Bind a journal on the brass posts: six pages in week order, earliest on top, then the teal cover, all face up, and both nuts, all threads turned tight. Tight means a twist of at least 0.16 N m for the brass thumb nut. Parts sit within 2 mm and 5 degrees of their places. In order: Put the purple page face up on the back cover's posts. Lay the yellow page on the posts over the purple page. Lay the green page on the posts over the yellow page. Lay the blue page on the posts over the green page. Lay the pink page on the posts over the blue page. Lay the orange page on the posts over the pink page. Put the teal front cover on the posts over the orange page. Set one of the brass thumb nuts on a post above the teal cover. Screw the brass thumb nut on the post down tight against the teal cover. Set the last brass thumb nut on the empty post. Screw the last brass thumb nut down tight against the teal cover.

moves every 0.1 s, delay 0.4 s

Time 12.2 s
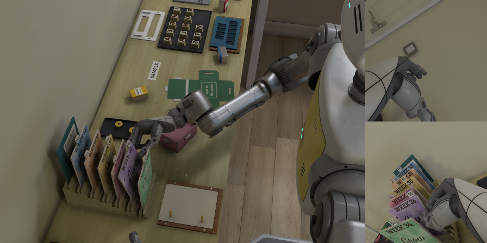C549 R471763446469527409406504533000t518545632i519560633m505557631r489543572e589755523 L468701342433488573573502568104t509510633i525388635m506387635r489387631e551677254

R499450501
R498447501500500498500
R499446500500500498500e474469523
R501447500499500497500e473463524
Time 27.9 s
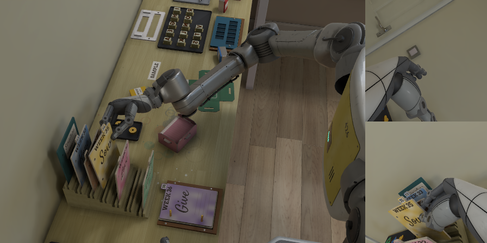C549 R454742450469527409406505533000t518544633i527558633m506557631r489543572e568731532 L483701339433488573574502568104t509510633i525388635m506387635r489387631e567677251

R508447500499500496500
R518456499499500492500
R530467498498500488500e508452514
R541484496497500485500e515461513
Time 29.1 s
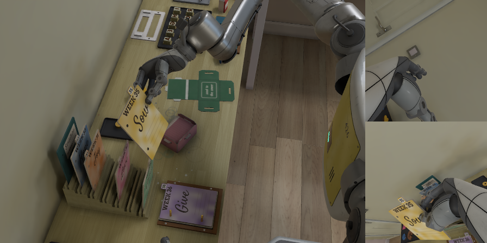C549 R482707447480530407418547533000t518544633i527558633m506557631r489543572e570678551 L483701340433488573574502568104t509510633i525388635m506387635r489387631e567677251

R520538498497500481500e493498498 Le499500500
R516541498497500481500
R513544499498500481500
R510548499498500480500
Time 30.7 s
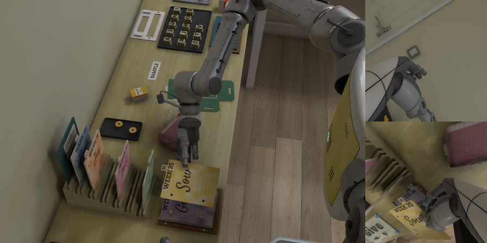C549 R505772444504521402499598521000t518544633i527558633m506557631r489543572e557690544 L483701339433488573573502568104t509510633i525388635m506387635r489387631e566677251

R499508491498499501500
R499511487498498501500
R498511486498498501500
R499509490
R500507494
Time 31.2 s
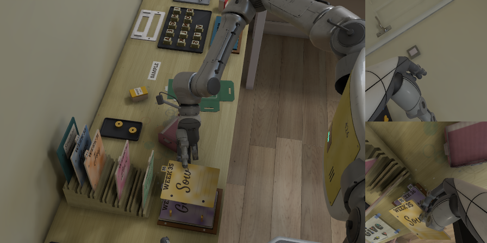C549 R504772444504520402499598520000t518544633i527558633m506557631r489543572e556691543 L483701339433488573573502568104t509510633i525388635m506387635r489387631e566677251

R501506498
R501505500
R501504500
R501503499
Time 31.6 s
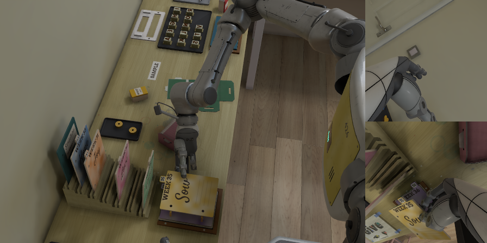C549 R503777438507518402497598518000t518544633i527558633m506557631r489543572e553696540 L483701339433488573573502568104t509510633i525388635m506387635r489387631e566677251

R500502499
R500502499
R502501500
R503501501
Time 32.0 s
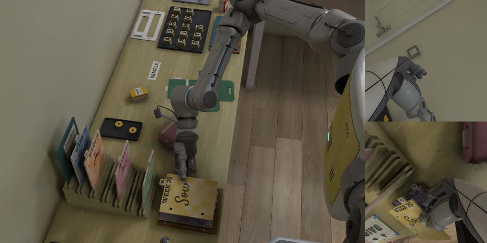C549 R503779438507518402497598518000t518544633i527558633m506557631r489543572e553698539 L483701339433488573573502568104t509510633i525388635m506387635r489387631e566677251

hold
R500501502
R500501501
R500501500501500500500
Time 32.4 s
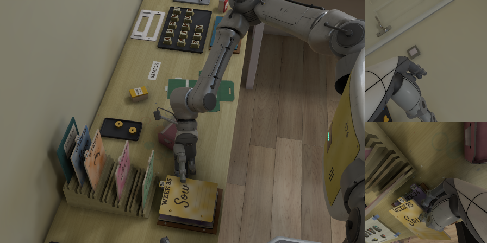C549 R503780437507518402497598518000t518544633i527558633m506557631r489543572e552699539 L483701339433488573573502568104t509510633i525388635m506387635r489387631e566677251

R500501500505500499500
R501502499510500498500
R501503499513500497500e483488491
R501503499514500497500
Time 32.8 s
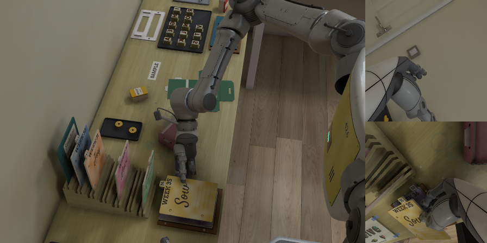C549 R503781438506518402497598518000t518544633i527558633m506557631r489543572e552700539 L483701339433488573573502568104t509510633i525388635m506387635r489387631e566677251

R501503499515500498500
R501503499515500498500
R501502500510500498500
hold
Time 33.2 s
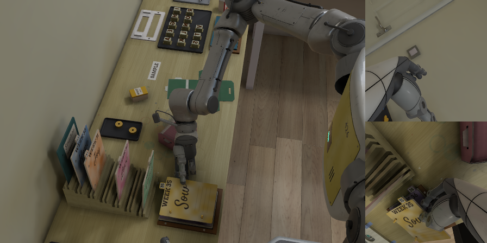C549 R503783437507530405500595530000t518544633i527558633m506557631r489543572e548696536 L483701339433488573573502568104t509510633i525388635m506387635r489387631e566677251

R501500501
hold
R501499501
R501496501502500500500
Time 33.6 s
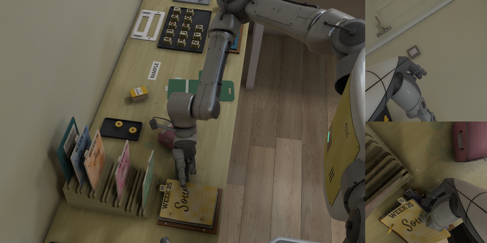C549 R503785437508547412503588547000t518544633i527558633m506557631r489543572e542693532 L483701339433488573573502568104t509510633i525388635m506387635r489387631e566677251

R501493500504500499500
R501491500506500499500e490487494
R501490501506500498500e489485493
R501489501507500498500e490487493
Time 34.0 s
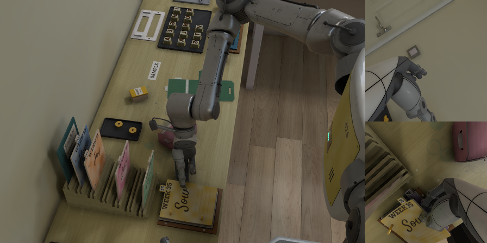C549 R503785437509547412503588548000t518544633i527558633m506557631r489543572e542693532 L483701339433488573573502568104t509510633i525388635m506387635r489387631e566677251

R501489501507499498500
R501489501506499498500
R501489501506500498500
R503488505505500498500
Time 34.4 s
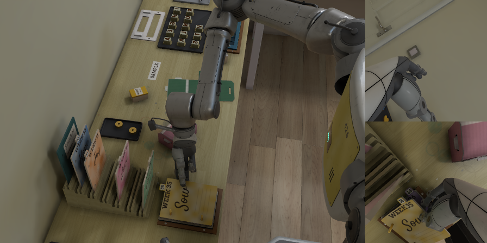C549 R503782437509553416505584554000t518544633i527558633m506557631r489543572e539689530 L483701339433488573573502568104t509510633i525388635m506387635r489387631e566677251

R505487509504499499500
R507488513
R508489514501500500500
R506493510
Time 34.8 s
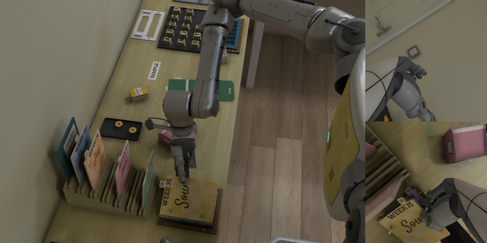C549 R503778437511561421507579561000t518544633i527558633m506557631r489543572e536685528 L483701339433488573573502568104t509510633i525388635m506387635r489387631e566677251

hold
hold
R500499500
hold
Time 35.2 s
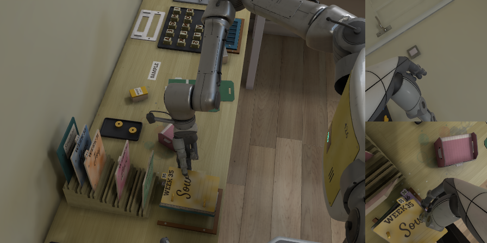C549 R505773441512563424507576564000t518544632i527558633m506559632r489543572e538680530 L483701339433488573574502568104t509510633i525388635m506387635r489387631e566677251

hold
R498500499499500500500
R494501497
R493502496498500501500
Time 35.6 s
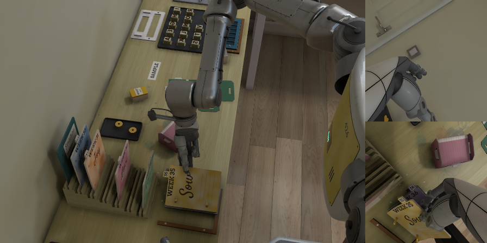C549 R505773442512563424507576564000t518544632i527558633m506558631r489543572e538679531 L483701339433488573574502568104t509510633i525388635m506387635r489387631e566677251

R494503494497500501500
R496504493496500501500
R499504492496501501500
R500504493496501501500
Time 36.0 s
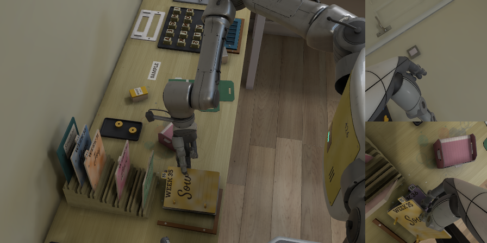C549 R503773441512563423507577564000t518544632i527558633m506558631r489543572e537680530 L483701339433488573573502568104t509510633i525388635m506387635r489387631e566677251

R500504493496500502500
R500504495496500502500
R501505497496501501500
R502505499497501501500
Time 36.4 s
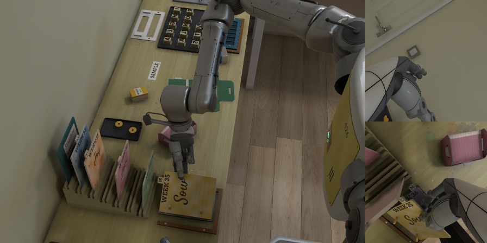C549 R502775437511559420506580560000t518544632i527558633m506558631r489543572e537683529 L483701339433488573573502568104t509510633i525388635m506387635r489387631e566677251

R503504501497500501500
R503504501497500501500
R503506502497500501500
R503507502497500501500
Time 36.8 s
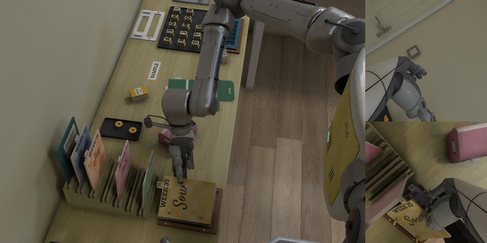C549 R501777435510555417505583556000t518544632i527558633m506558631r489543572e537686529 L483701339433488573574502568104t509510633i525388635m506387635r489387631e566677251

R502507503
R502508503498501500500
R503508503498501501500
R503508504498500501500e502504501
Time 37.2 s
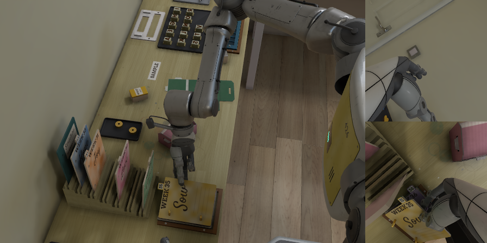C549 R502780435509551415504586552000t518544632i527558633m506558631r489543572e539689530 L483701339433488573574502568104t509510633i525388635m506387635r489387631e566677251

R503507503
R502504502499500500500
hold
hold
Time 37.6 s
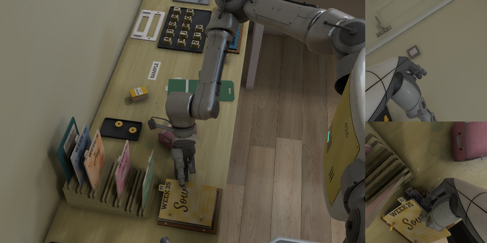C549 R502783436508549413504587549000t518544632i527558633m506558631r489543572e541692532 L483701339433488573574502568104t509510633i525388635m506387635r489387631e566677251

hold
R501499501t504520491i497490496m499491495
R501499502501500500500t500501500i500499500m500499500
R502499505503500500500t500499500i500501500m500501500
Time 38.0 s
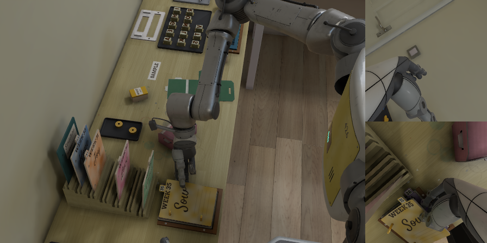C549 R503785437508547412504588548000t518544632i527558633m506558631r489543572e542693532 L483701339433488573573502568104t509510633i525388635m506387635r489387631e566677251

R502498508505500499500
R503497511506500499500t500501499i500501499m500500499
R504495513507500499500t500501499i500501500m500500499
R504491516507500501500t500500499i500501500
R504485519507499503500t499497500i499502501m500502501
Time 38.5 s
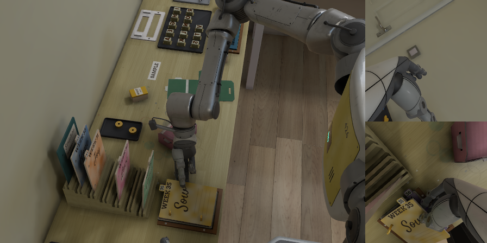C549 R503785438508549413503587549002t517542633i528559634m506559632r489543572e541692532 L483701339433488573573502568104t509510633i525388635m506387635r489387631e566677251

R504478521504497509500t499495501i499502501m501503502
R503472519501496515500t499496502i499503501m501503503
R501475515499495518500t499497502i499502501m501503503
R498481511498495519500i499502501m500502502
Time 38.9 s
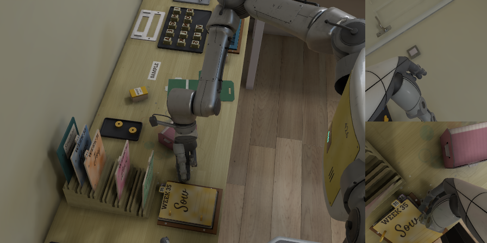C549 R504783443509557418504582557002t517542632i528561634m506560631r489543572e542688533 L483701339433488573574502568104t509510633i525388635m506387635r489387631e566677251

R495488506498495519500
R493492503498496519500m500501500
R492494502498496519500e526527510
R492494502498495519500e531537509
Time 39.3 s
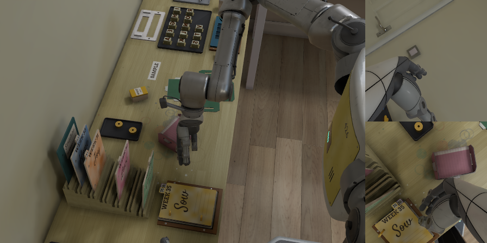C549 R504774450503561421489579560009t516537634i527563635m507563634r489543572e551683541 L483701339433488573574502568104t509510633i525388635m506387635r489387631e566677251

R492495504498495519500e534540507
R492496504498496520500e534541504
R492497503498496520500e532539501
R492498502498496520500e531539498
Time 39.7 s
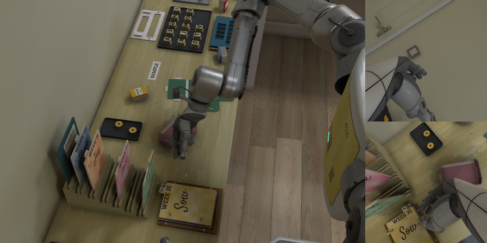C549 R501770453492559420464574557012t516537635i526565636m507565635r489543572e562689547 L483701339433488573574502568104t509510633i525388635m506387635r489387631e566677251

R491498502498496520500e531539495
R491498502498496519500e528537493
R491499502498496519500e526535491
R491500501498496520500e525536488
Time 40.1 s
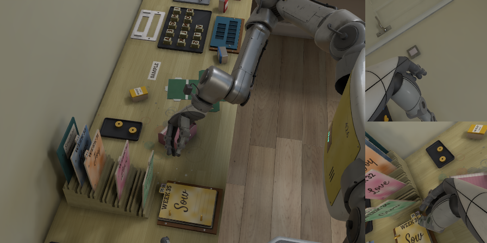C549 R496767454482553417438560552012t516537635i526565636m507565635r489543572e575704549 L483701340433488573574502568104t509510633i525388635m506387635r489387631e566677251

R491501501498496520500
R491502501498496519500
R491503501498496519500
R491503501498496519500
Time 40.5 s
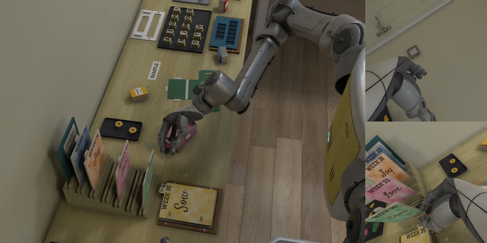C549 R492766454474545415421541546012t516537635i526565636m507565635r489543572e586718547 L483701340433488573574502568104t509510633i525388635m506387635r489387631e566677251

R492502501498496518500
R492502502498497516500
R494502501499498513500
R497501501499498509500
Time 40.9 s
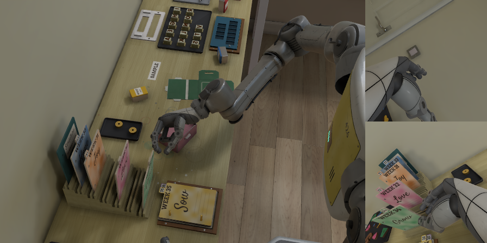C549 R488766454470537412411521540012t516537635i526565636m507565635r489543572e596734540 L483701340433488573574502568104t509510633i525388635m506387635r489387631e566677251

R499500501
hold
hold
R501499500
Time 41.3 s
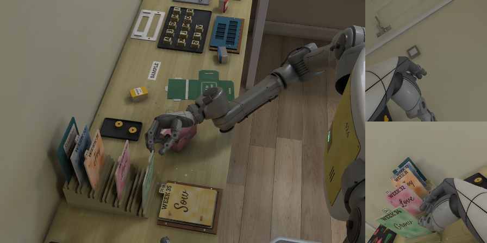C549 R484767455467528410406497534012t516537635i526565636m507565635r489543572e603749527 L483701339433488573574502568104t509510633i525388635m506387635r489387631e566677251

hold
hold
hold
R501499500
hold
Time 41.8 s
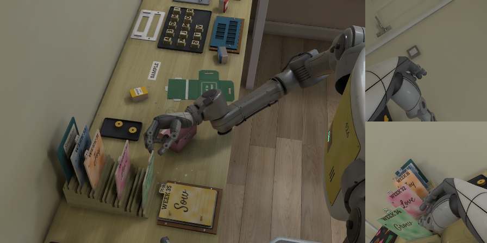C549 R483767455467526409406494533012t516537635i526565636m507565635r489543572e604751524 L483701339433488573573502568104t509510633i525388635m506387635r489387631e566677251

hold
R500499494500500501500
R499500487
R498500482500500501500
R497499481
R498499483
R499499486
R500499493
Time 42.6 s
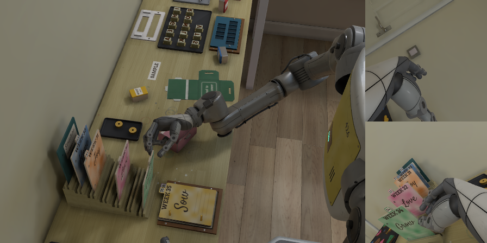C549 R483767452467525409406494533012t516537635i526565636m507565635r489543572e603753523 L483701340433488573573502568104t509510633i525388635m506387635r489387631e566677251

hold
hold
hold
hold
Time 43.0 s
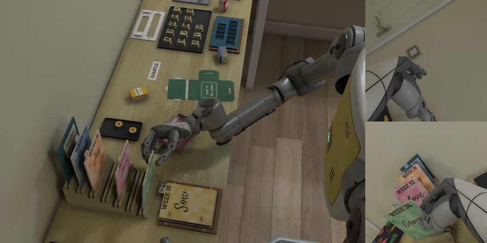C549 R482767444467525409406493533012t516537635i526565636m507565635r489543572e601755519 L483701339433488573573502568104t509510633i525388635m506387635r489387631e566677251

hold
R500500501
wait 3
Rt504522493i497483493m499483491
Rt505526491
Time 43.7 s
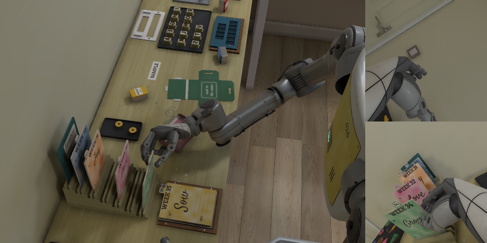C549 R481767444467525409406493533012t516537635i526565636m507565635r489543572e600755519 L483701339433488573573502568104t509510633i525388635m506387635r489387631e566677251

Ri497485493m498484490
Rt507535482i497483491m498485489
hold
Rt507535481m502487491
hold
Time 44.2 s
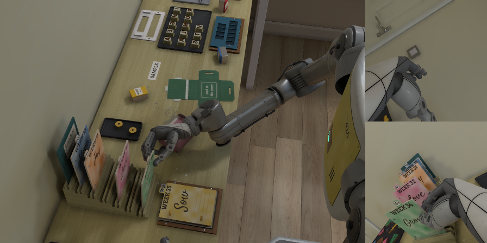C549 R481767444467525409406493533000t517543633i525558633m507558632r489543572e600755519 L483701339433488573573502568104t509510633i525388635m506387635r489387631e566677251

hold
hold
R502492500
R503483500
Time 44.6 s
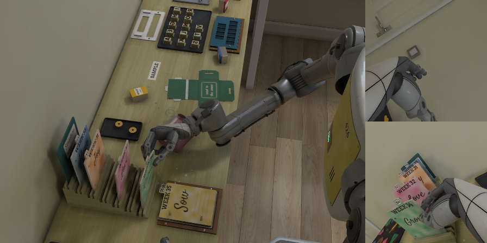C549 R481767444467525409406493533000t517544633i526558633m506557630r489543572e600755519 L483701339433488573573502568104t509510633i525388635m506387635r489387631e566677251

R503473501
R504465500
R504466500499500497500e485473527
R505474500498500493500e482468530
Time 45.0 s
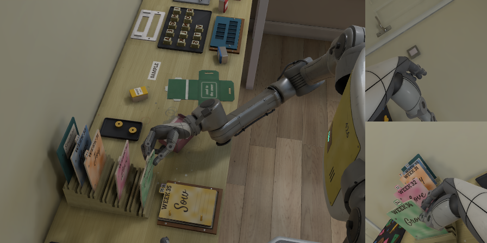C549 R482765444467525409406493533000t518544633i526558633m506557630r489543572e600755519 L483701339433488573573502568104t509510633i525388635m506387635r489387631e566677251

R505484501498500489500
R505493500497500485500
R506498501497501483500
R506499501497501482500
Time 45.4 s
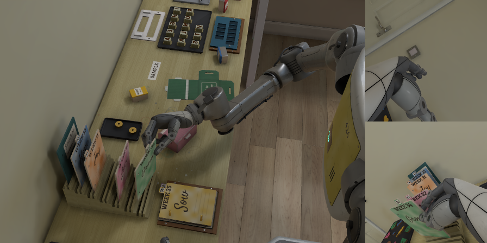C549 R483752444467526409406496533000t518544633i526558633m506557630r489543572e596747528 L483701339433488573573502568104t509510633i525388635m506387635r489387631e566677251

R506499501497500482500e482468515
R506499500497500482500
R507500500498500482500
R506500501498501482500
